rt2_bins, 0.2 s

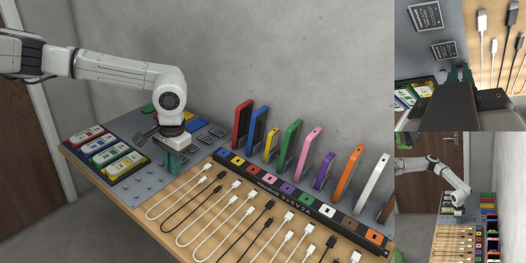R 750 16 18, 0 0 -100, 1 -100 0, 15. Base. Camera 364 -412 544, 61 54 -58, 67 -74 2

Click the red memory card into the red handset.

0 127 128 128 128 128 128 233 128 128 128
